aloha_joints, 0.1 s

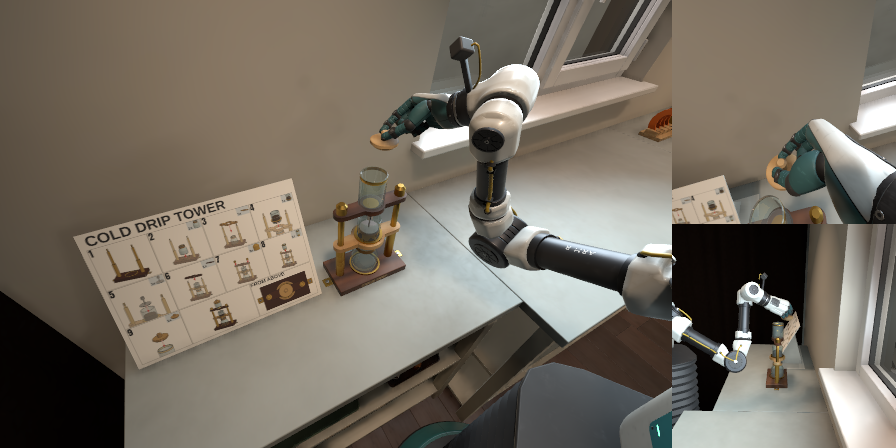R joints 51 33 126 19 -110 87, 540 -357 374, 68 36 -63, 47 -89 0, 4, tips 16 33 124, 16 60 126, 6 45 62, -10 43 56, -22 42 51. Torso joints 261. Base. Camera 369 201 662, 33 -64 -69, -89 -46 1
[0.886, 0.572, 2.196, 0.327, -1.927, 1.515, 0.05, 0.016, 0.033, 0.124, 0.016, 0.060, 0.126, 0.006, 0.045, 0.062, -0.010, 0.043, 0.056, -0.022, 0.042, 0.051, 0.261, 0.000, 0.000, 0.000]

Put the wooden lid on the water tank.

[0.885, 0.560, 2.250, 0.471, -1.923, 1.494, 0.00, 0.017, 0.044, 0.120, 0.017, 0.050, 0.122, 0.006, 0.045, 0.062, -0.010, 0.043, 0.056, -0.022, 0.042, 0.051, 0.260, 0.000, 0.000, 0.000]
